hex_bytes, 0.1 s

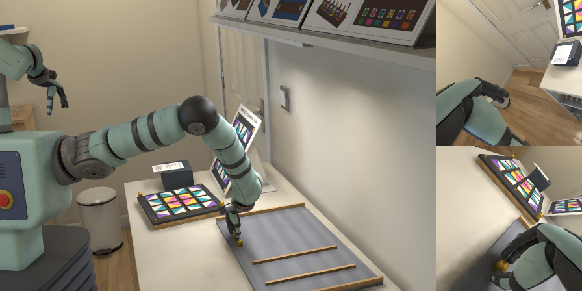R -5 691 1378, 0 100 0, -33 0 94, 23, tips 13 21 104, 17 57 105, 3 57 105. L -547 338 1645, 0 100 0, -24 0 -97, 81, tips 13 10 103, 18 -89 104, 3 -90 105. Base. Camera 717, -2 29 96, 100 8 0

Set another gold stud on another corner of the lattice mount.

800800800800800800D2E800800800800800800800800800800800800800800800000800800800800800800800800800800800800
